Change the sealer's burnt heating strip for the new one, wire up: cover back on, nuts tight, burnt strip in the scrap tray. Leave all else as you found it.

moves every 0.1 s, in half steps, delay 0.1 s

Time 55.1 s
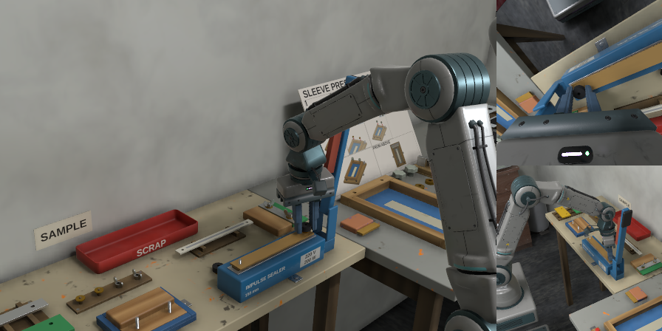C524 R535667547508599509410511459023e574566478

R500498500490390484500
R500500500491390486500
R500500500491390486500
R500500500491390486500e521504515
R500500500491396489500
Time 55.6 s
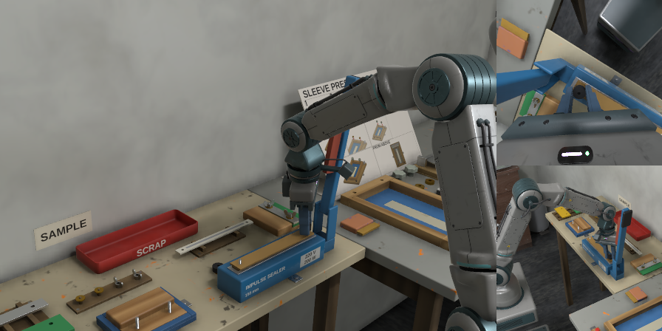C524 R535667547510599509490510401023e578566481

R500500500494434494500
hold
hold
hold
R500500500503508500510
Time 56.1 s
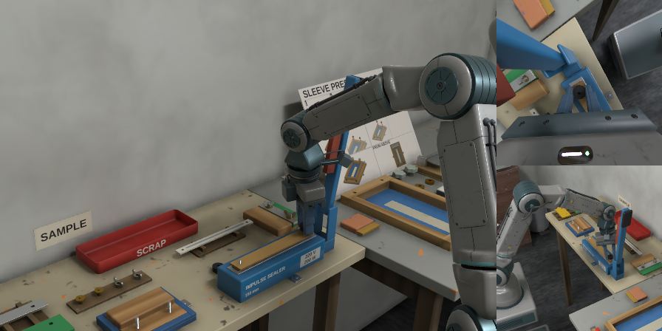C524 R535667547510599509530506405023e581567484

R500500500503520500500
R500500500506552506500
R500500500510586510500
R501498501511602511500
R500498500511606511500
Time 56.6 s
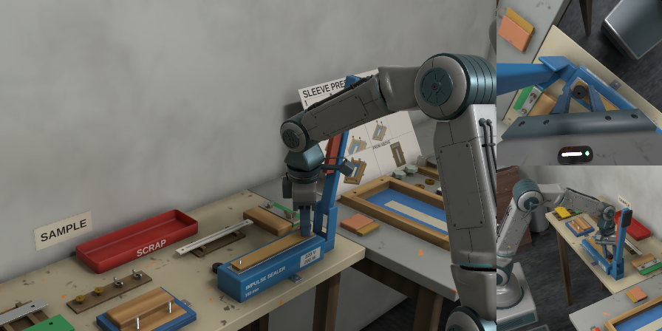C524 R535667547510599510482511402033e579567482

R500500500511606511500
R500500500510604510500
R500500500509604511500
R500500500511606511500
R500500500511606511500
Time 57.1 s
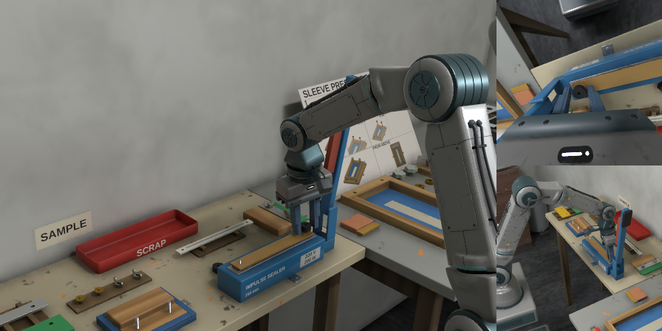C524 R536667548510599509408513462033e574566479

R500500500511606511500
R501500501511606511500
R501500499511604511500
R501500499509604511500
R500500500509606511500
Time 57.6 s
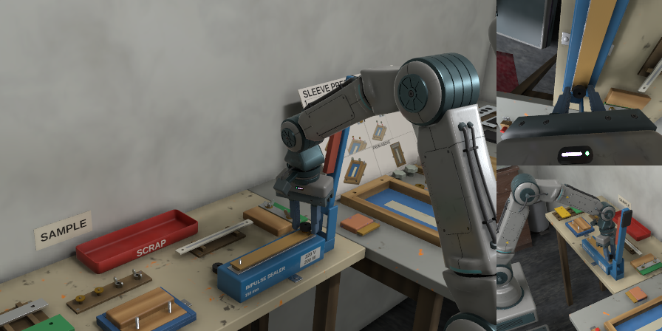C524 R536667547510599510418503557033e570566476

R500500500511606511500
R499500499511604511500
R500498500511604511500
R501500501510606510500e489502494
R500500500510606510500
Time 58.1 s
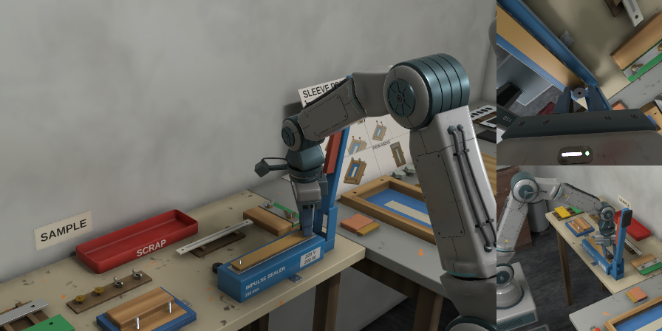C524 R536667548510599510502490599033e565566473

R500500500510598510500
R499500499507562507500
R500500500
hold
hold
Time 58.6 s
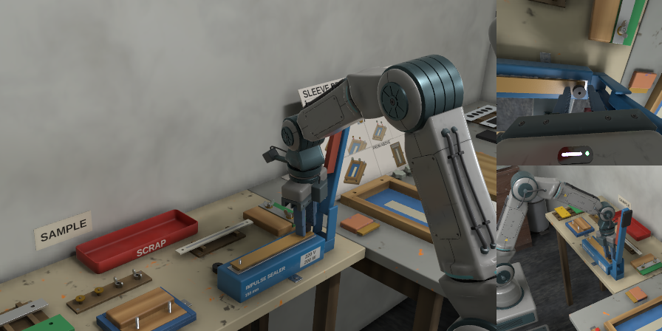C524 R536667548510599510556487581033e563566472

R500500500499494499467
R500500500497480497500
R500500500494446494500
R501500501491414492500
R501500501491398489500
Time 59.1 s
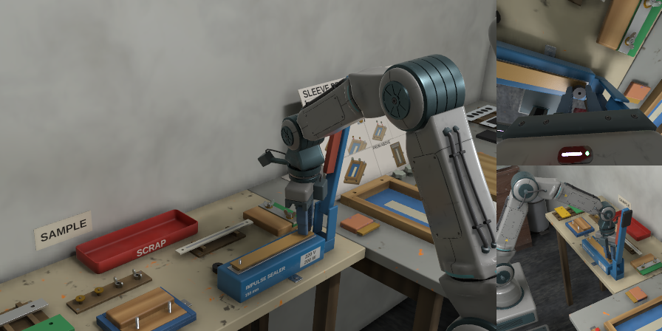C524 R536667548510599509531488594023e563566472

R501500501491394489500
R501500501491394489500
R500500500491394489500
R500500500491396489500
R500500500489396489500
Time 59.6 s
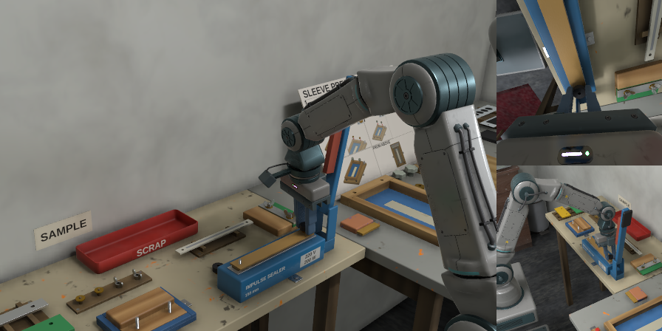C524 R536667548510599510438498578022e568566475

R500500500487394487500
R500500500489394486500
R501500501487394484500
R501500501487394484500e516504518
R501500501489394483500
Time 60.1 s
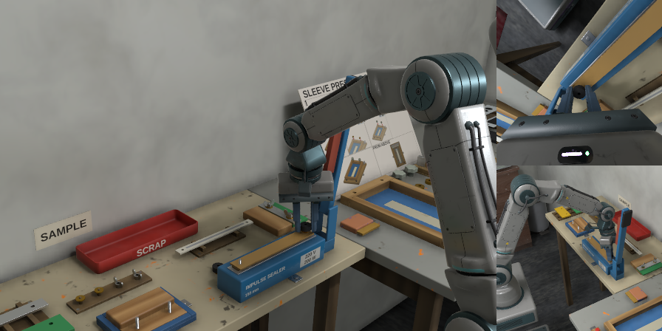C524 R535667547508599509402510481023e573566478

R501500501490394484500
R501500501490394484500
R501500501491396486500
R501500501491396486500
R501500501491394486500
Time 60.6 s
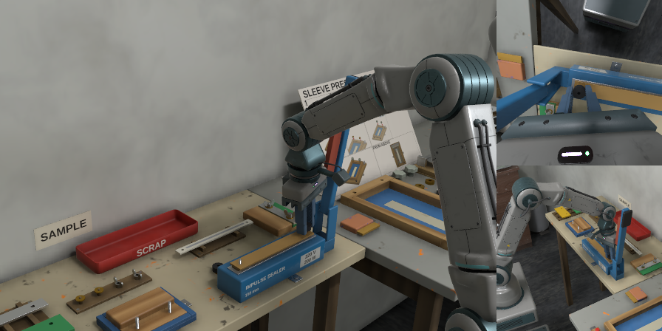C524 R535667547509599509454512412023e577566480

R501500501493394487500e520504514
R500500500493402490500
R500500500496438493500
hold
R500500500500496500500
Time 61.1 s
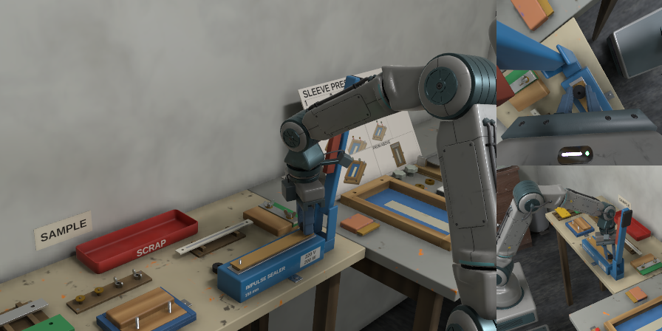C524 R535667547510599509529506405023e581567483

hold
hold
R500500500504516501510
R500500500506534503500
R500500500507566507500
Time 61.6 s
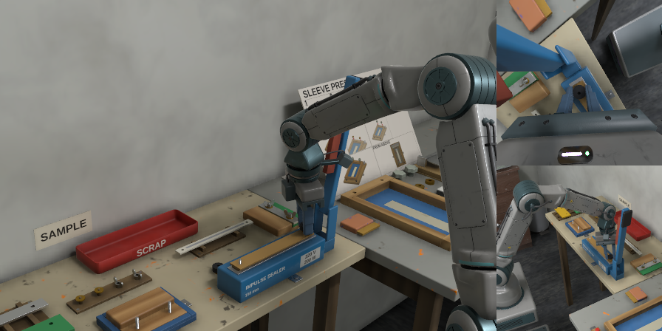C524 R535667547510599509522506403023e581567483

R500500500513594510500
R501500501514608511500
R500500500514610511500
R500500500514610511500
R500500500513610510500
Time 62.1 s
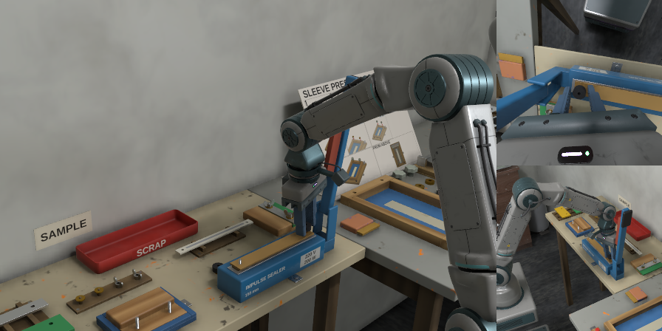C524 R535667547510599509437513423033e576566481

R500498500511610511500
R500500500511610511500
R500500500511610511500
R500500500511610511500
R500500500511610511500
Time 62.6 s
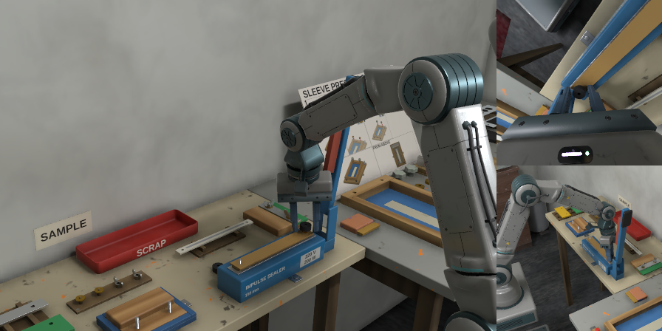C524 R535667548510599509402509516033e571566477

R500500500511610511500
R500500500511610511500
R500500500511610511500
R500500500511608511500
R500500500511608511500e490500493
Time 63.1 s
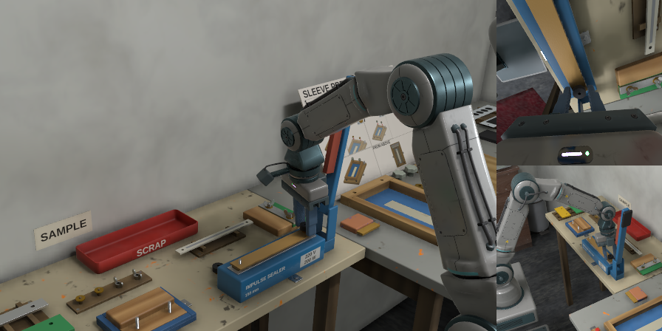C524 R535667548510599509463495593033e567566474

R500500500511610511500
R501500501511610511500
R500500500511610511500
R501500499511602511500
R500500500507564507500
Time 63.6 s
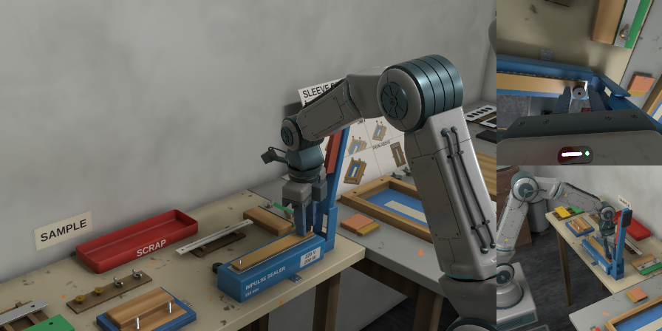C524 R536667548510599509560486579033e563566472

R500500500503524503500
R501500501500504500500
hold
R500500500500496500467
R500500500499484499500
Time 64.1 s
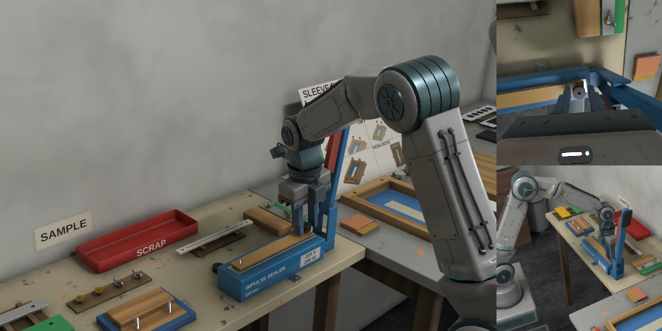C524 R536667548510599509574486566033e561567471

R500498500496468496500
R500498500493436493500
R500498500493406490500
R500498500491392489500
R500498500490390487500
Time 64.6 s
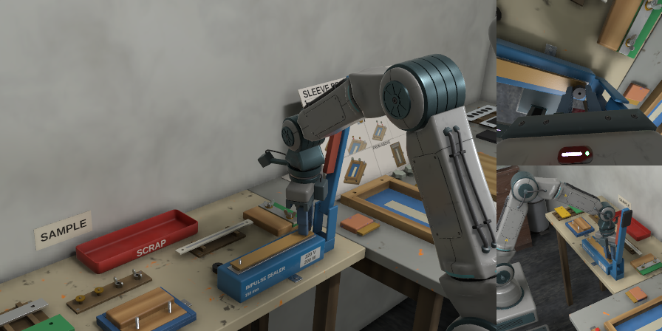C524 R536667548510599510527488596023e563566472

R500498500490390487500
R500498500489390489500
R500498500489390489500
R500500500490390487500
R500500500490390487500
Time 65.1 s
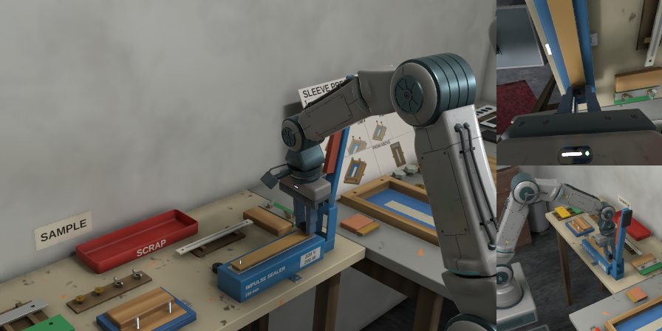C524 R536667548510599510431499573022e568566475

R500500500487390487500e521502515
R501498499486390486500
R501498499486390483500
R501498499489390483500
R501500499490390484500
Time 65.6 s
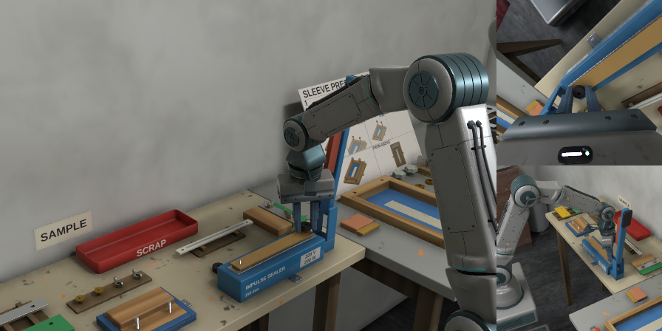C524 R535667548508599509403510478023e573566478

R501500499491390483500
R503500500491390483500
R503500500490390484500
R501500501490390484500
R500500500491390486500e518504515
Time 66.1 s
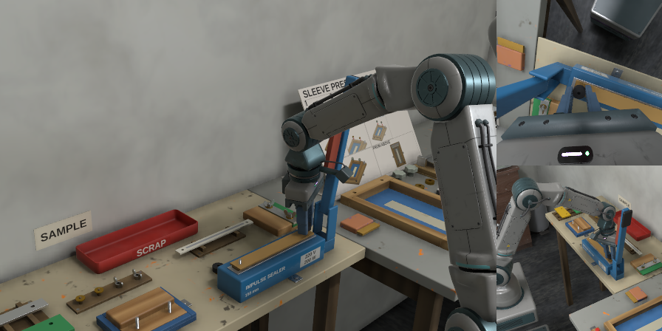C524 R535667547510599509480511403023e578566481

R500500500491398489500
R500500500496436493500
R500500500499476496500
R500500500500496500500
hold
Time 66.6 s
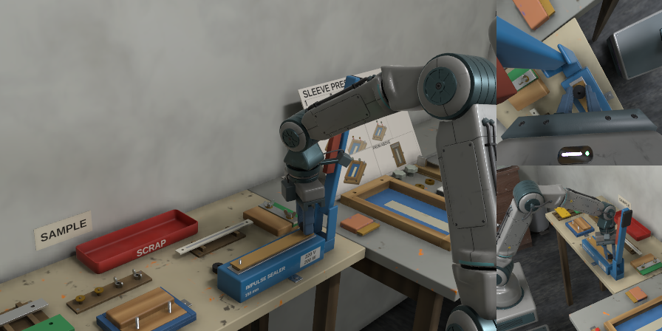C524 R535667547511599509530506405023e581567483

hold
R500500500503508500510
R501500501504520501500
R501500501507552507500
R500498500510586510500
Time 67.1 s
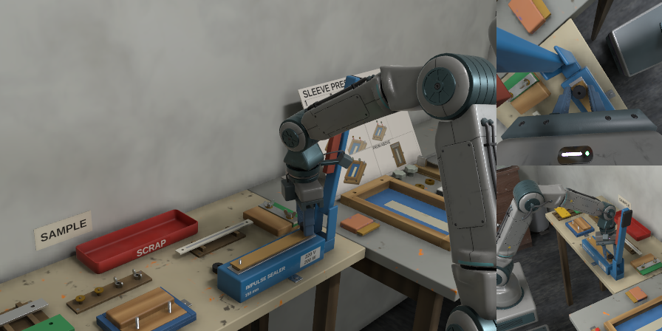C524 R535667548510599509518507402033e580567483

R499498499511604511500
R500500500511606511500
R503500500511606511500
R500500500511606511500
R499500499511608511500
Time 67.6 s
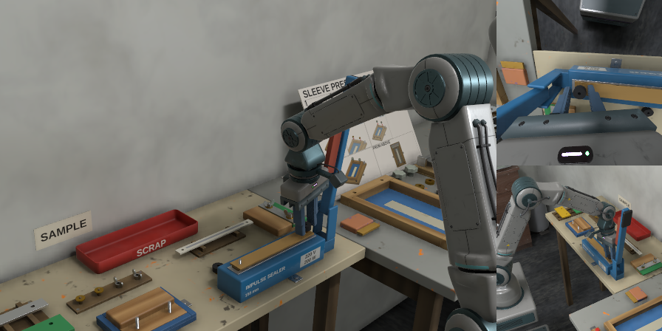C524 R536667548510599510430514430033e576566480

R500500500510608510500
R500500500510606510500
R500500500511606511500
R500500500511606511500
R501500499510598513500
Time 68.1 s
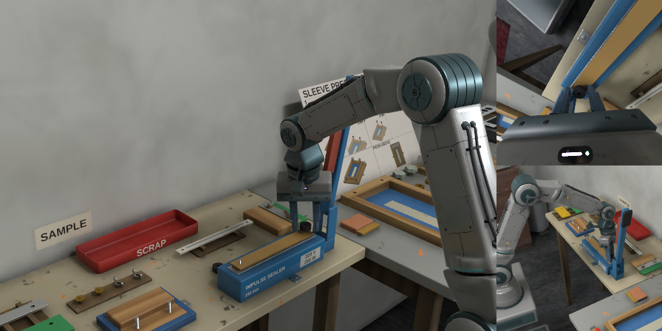C524 R536667547511599510403508523033e571566477

R500500500507562507500
hold
R500500500500504500500
hold
hold
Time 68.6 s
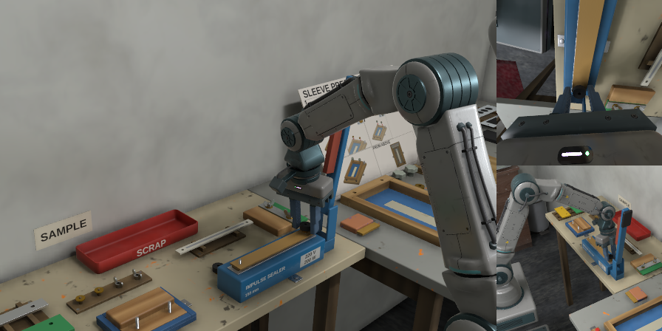C524 R536667547510599510418503558033e569566475

R500500500499492499467
R500500500499480499500
R501500499494446494500
R501500499490412490500e518500513
R501498499489396489500
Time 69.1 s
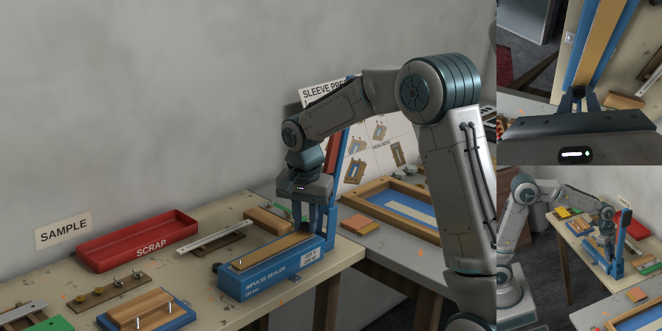C524 R535667548510599510405506532023e570566476

R503498500489394486500
R503498500489394483500
R501498501489394483500
R501498501490394484500
R500498500491392486500
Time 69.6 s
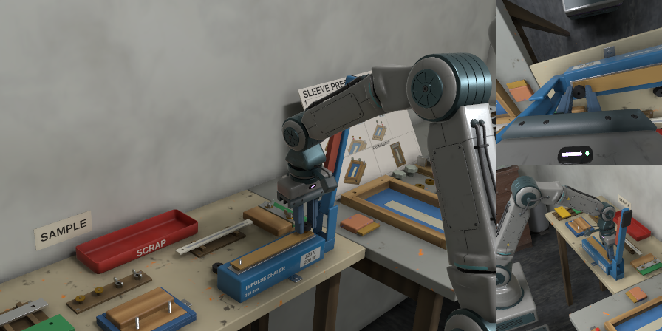C524 R535667547509599509423512438023e575566479

R500498500491392486500
R500500500491394486500
R500500500491394486500
R500500500491400489500e521504513
R500500500496438493500
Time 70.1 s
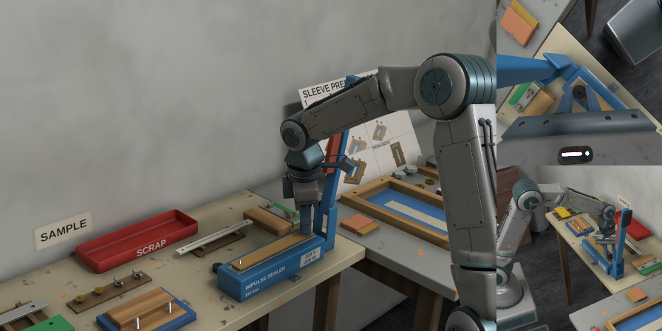C524 R535667547510599509511508401023e579566482

R500500500499478499500
hold
hold
R500500500501508501510
R500500500504520501500
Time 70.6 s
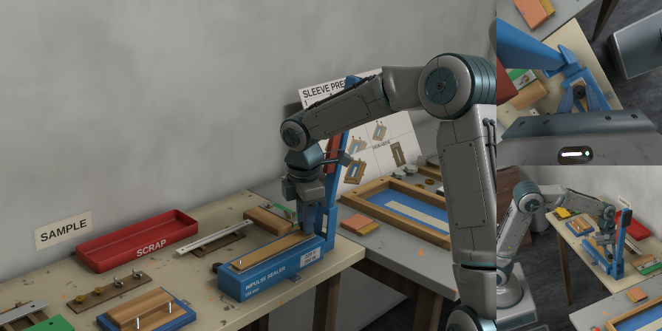C524 R535667547510599509529506404024e581567483

R500500500507550504500
R500498500509582508500
R501498501511598511500
R500500500511600511500
R499500499510600510500
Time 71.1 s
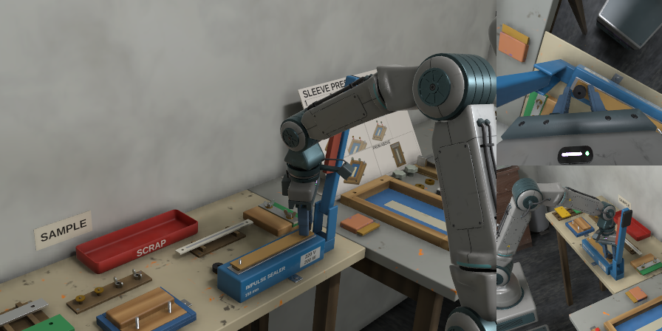C524 R536667548510599510466513407033e578566481

R500500500510600510500
R500500500510600510500
R500500500510600513500
R500500500510602513500
R501500499510602510500
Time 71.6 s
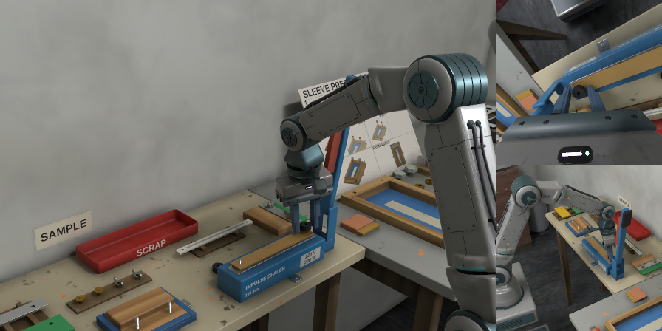C524 R535667548510599510404512474033e573566478

R500500500510600510500
R500500500509600511500
R501498499506600514500
R500500500501600516500
R500500500499600516500
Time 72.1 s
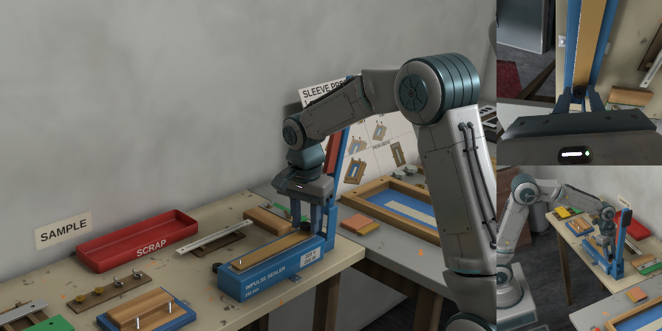C524 R535667547508599508422501563033e570566476

R500500500497602514500
R500500500496602513500e499502504
R500500500494594511500
R501500501496558507500
R500500500499520501500
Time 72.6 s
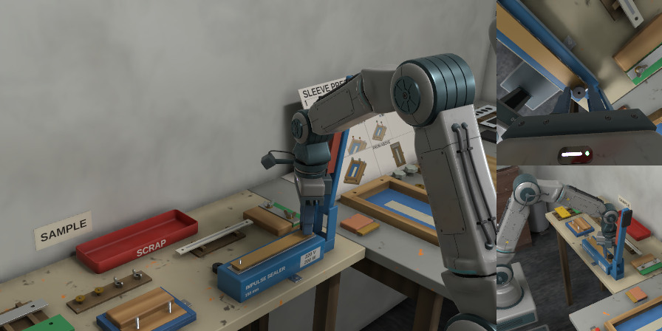C524 R536667548500600500501500600033e568566476

hold
R501500499500500500500
R501500499500498500467
R500500500500492500500
R499500501500480500500
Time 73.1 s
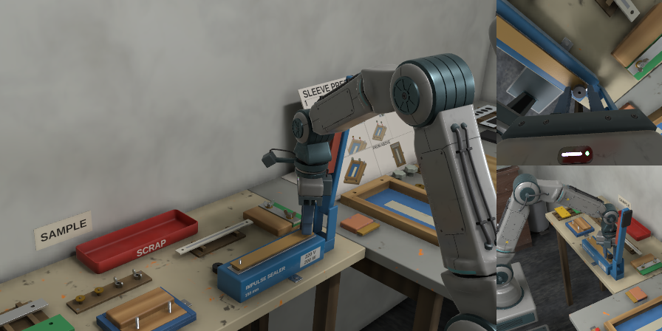C524 R536667547500600500502500600024e568566477

R500500500500448500500
R500500500500416500500
R500498500500400500500
R500498500500398500500
R500496497499396499500
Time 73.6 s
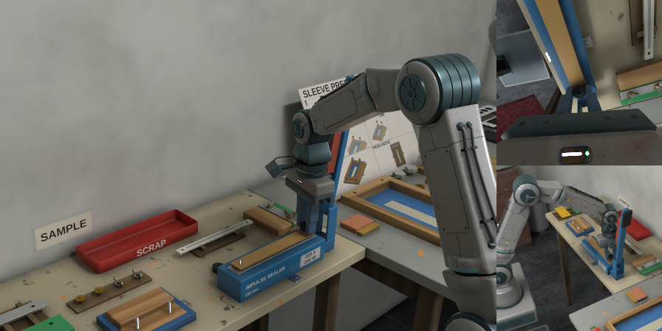C524 R536667548500600500442500582024e571566478

R500496497499396499500
R501496499499398499500
R501498499499404499500
R501498499500440500500
R501498499500478500500
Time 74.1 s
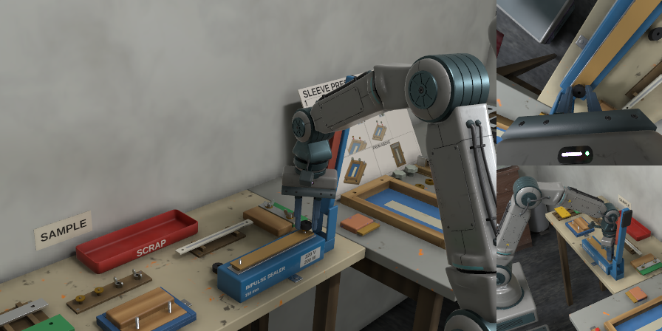C524 R535666548500600500400500505024e575566480

hold
hold
R499484499
R492472500
R463476509
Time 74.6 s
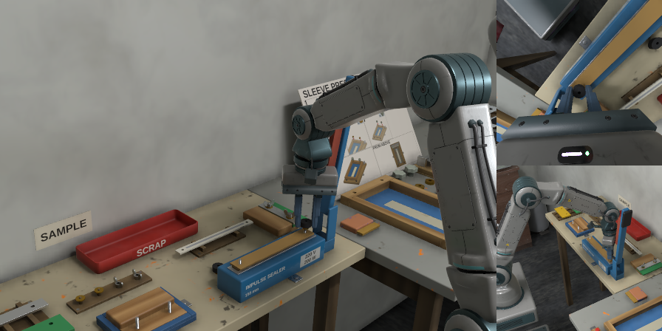C524 R535664547500600500400500501024e575566479

R435494523
R428510544
R438522557
R459552544e472544554
R482580521
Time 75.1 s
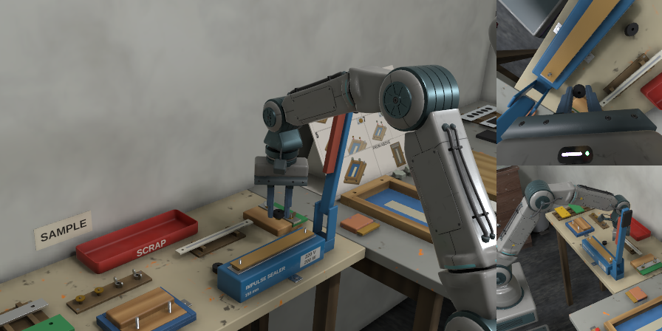C524 R520666557500600500400500501024e567573488

R496580507
R499564501
R500544500
R500526500
R501512499
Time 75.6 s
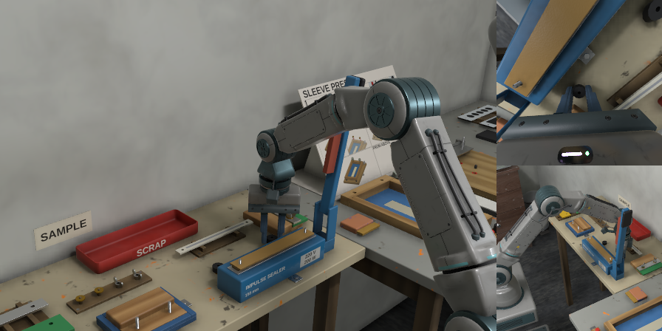C524 R519683559500600500400500501024e563580496

hold
hold
R500500500500500500512
hold
hold
